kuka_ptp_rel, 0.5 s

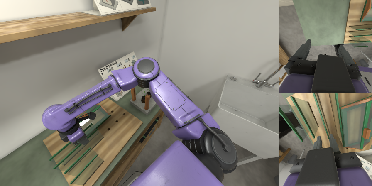R joints 109 7 72 95 -45 -89 10, 420 63 181, 0 -1 -100, 99 14 -1, 28. L joints 169 79 37 103 -12 -148 82, 401 441 380, 0 0 -100, 0 -100 0, 94. Torso joints 828. Base. Head -37 46. Camera 115 -48 686, 56 -42 -72, -60 -80 0

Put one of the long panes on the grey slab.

R: PTP_REL {A1 -1.02, A2 -3.28, A3 0.65, A4 -3.36, A5 0.17, A6 -0.78, A7 -2.88}
L: PTP_REL {A1 -0.06, A2 -0.01, A3 0.03, A4 -0.01, A5 -0.05, A6 0.05, A7 -0.05}
